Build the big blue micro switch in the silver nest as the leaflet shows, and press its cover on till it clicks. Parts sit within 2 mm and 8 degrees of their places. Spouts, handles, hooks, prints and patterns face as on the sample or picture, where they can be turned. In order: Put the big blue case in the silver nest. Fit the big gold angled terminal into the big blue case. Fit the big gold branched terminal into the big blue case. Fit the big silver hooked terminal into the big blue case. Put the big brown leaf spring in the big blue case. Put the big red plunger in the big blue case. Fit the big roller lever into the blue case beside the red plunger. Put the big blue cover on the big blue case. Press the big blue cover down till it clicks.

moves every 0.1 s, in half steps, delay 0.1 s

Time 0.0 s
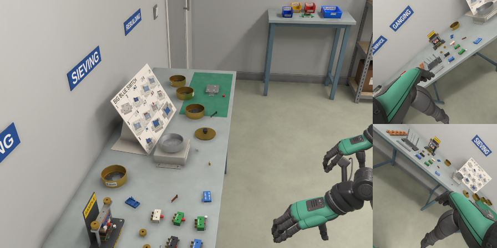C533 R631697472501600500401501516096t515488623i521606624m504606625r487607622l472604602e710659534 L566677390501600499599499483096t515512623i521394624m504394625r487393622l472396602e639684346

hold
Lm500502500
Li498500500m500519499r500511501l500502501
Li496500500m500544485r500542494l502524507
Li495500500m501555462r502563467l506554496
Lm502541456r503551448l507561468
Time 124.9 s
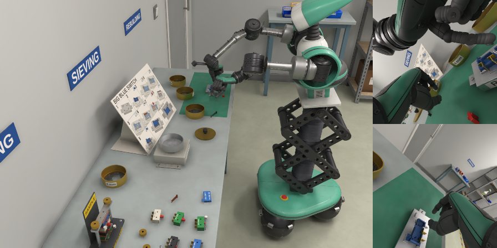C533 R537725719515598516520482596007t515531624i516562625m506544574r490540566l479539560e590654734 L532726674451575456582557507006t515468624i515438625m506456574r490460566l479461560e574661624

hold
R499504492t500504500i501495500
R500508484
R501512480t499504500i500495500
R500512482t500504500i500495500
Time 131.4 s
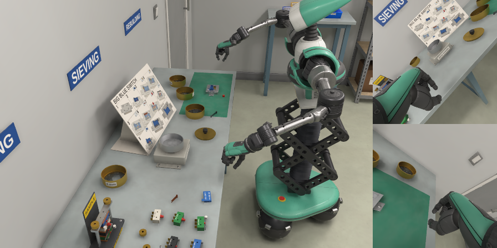C533 R548708756491599512410487541007t515532624i516563625m506544574r490540566l479539559e645656789 L536716507489599505590512457006t515468624i515438625m506456574r490460566l479461560e631667535

B539531497
B541533498
B542534497
B542534497
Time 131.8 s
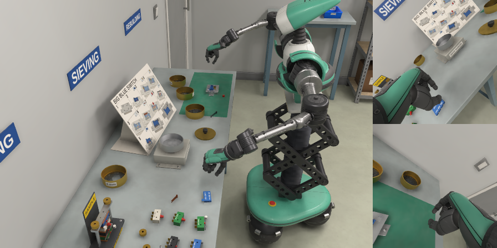C533 R531708747492599512410487542007t515532624i516563625m506544574r490540566l479539559e628656779 L517717497489599505589512457006t515468624i515438625m506456574r490460566l479461560e613667525

B540532497
B536530498
B531525498
B525520498
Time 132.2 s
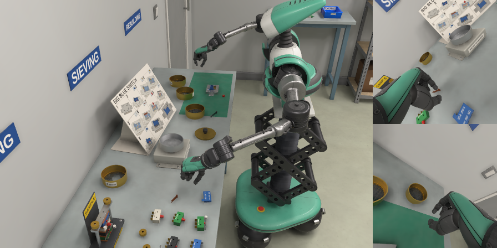C533 R513708736492599512410488542007t515532624i516563625m506544574r490540566l479539559e611656768 L497717487489599506589512456006t515468624i515438625m506456574r490460566l479461560e593667514

B518514498
B510509499
hold
hold
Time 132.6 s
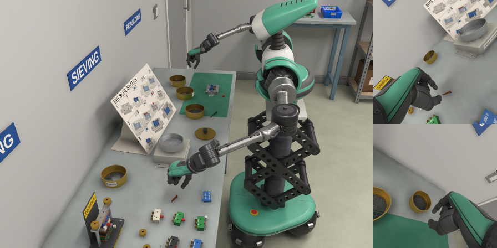C533 R504709732492599513410488543007t515532624i516563625m506544574r490540566l479539559e602656763 L487717482490599506589512455006t515468624i515438625m506456574r490460566l479461560e583667509

hold
hold
hold
hold
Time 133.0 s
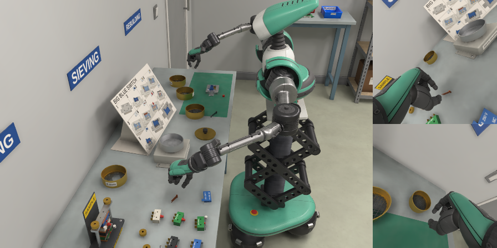C533 R505708732492599512410487543007t515532624i516563625m506544574r490540566l479539559e603656763 L488716483489599505589512455006t515468624i515438625m506456574r490460566l479461560e583667509

hold
hold
L497508503
L492522506500502500500
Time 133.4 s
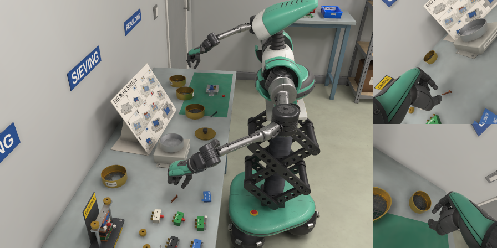C533 R505708732492599512410487543007t515532624i516563625m506544574r490540566l479539559e602656763 L487717482489599506589512455006t515468624i515438625m506456574r490460566l479461560e583667509

L485538511500504500500
L482548511500504500500
L484552513500504500500
L488552508
